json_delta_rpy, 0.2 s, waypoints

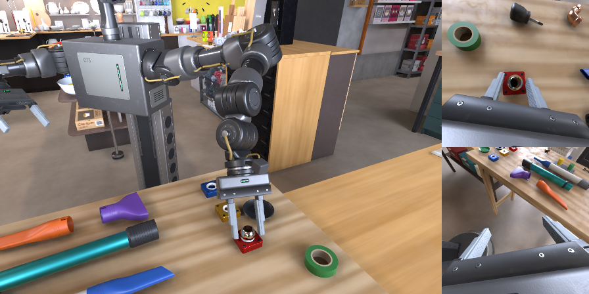R 469 4 157, 13 74 -66, 96 7 26, 110. L 527 689 34, 49 29 -82, 52 -86 1, 46. Camera 933 780 458, -83 -31 -47, -35 94 0

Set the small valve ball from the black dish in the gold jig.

{"right": {"position": {"x": 0.0, "y": 0.2, "z": 0.1}}, "left": {"position": {"x": 0.2, "y": 0.2, "z": 2.7}}}
